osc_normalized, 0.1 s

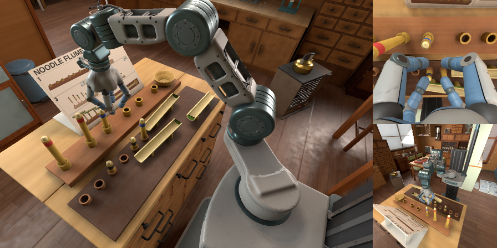R 638 -9 189, 1 -1 -100, -69 -72 0, 40, tips 0 -29 157, 30 0 157, 0 30 157, -29 0 157. Base. Camera 153 318 694, 31 -59 -74, -85 -53 6

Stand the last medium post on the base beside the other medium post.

[-0.131, -0.056, -0.006, 0.006, -0.007, -0.001, 0.51, 0.000, 0.000, 0.000, 0.000, 0.000, 0.000, 0.000, 0.000, 0.000, 0.000, 0.000, 0.000, 0.000, 0.000, 0.000]
